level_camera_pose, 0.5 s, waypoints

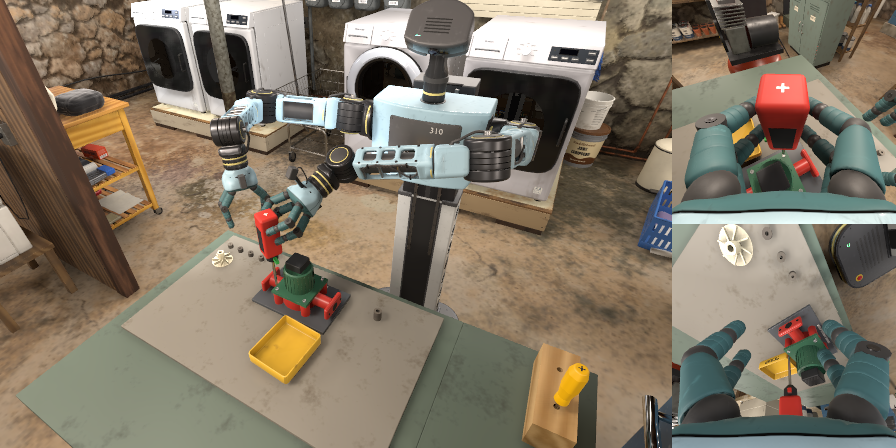R -240 575 805, 9 98 -19, 90 0 43, 80, tips 19 -48 131, 19 48 131, -19 48 131, -19 -48 131. L -154 512 666, -74 45 -49, -55 0 83, 35, tips 19 24 130, 19 -26 131, -19 -27 131, -19 24 131. Base. Camera 766, -1 60 80, 100 2 0
R440644451509598481590500543080t500500500i500500500m500500500r500500500 L461628417426545451445500583035t500500500i500500500m500500500r500500500 B500500500

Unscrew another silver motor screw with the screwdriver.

R440644451510598480590500543080t500500499 L462632417425545451445500583020t500469485i500546472m500546471r500456473
